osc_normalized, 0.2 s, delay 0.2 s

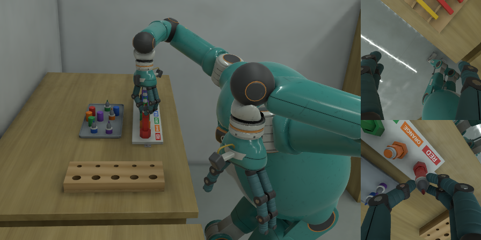R 387 -192 117, -3 3 -100, -72 69 4, 15, tips 0 -16 145, 12 17 146, -12 15 146. L 239 498 215, 0 0 -100, 57 -82 0, 126, tips 0 75 145, 12 -74 147, -12 -74 147. Base. Camera 434 1098 653, -12 -91 -40, -99 11 5

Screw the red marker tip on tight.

[-0.008, -0.001, -0.001, -0.010, -0.009, -0.669, 1.00, 0.000, 0.000, 0.000, 0.000, 0.000, 0.000, 0.000, 0.000, 0.000, 0.000, 0.000, 0.000, 0.000, 0.000, 0.000, -1.00, 0.000, 0.000, 0.000, 0.000, 0.000, 0.000, 0.000, 0.000, 0.000, 0.000, 0.000, 0.000]
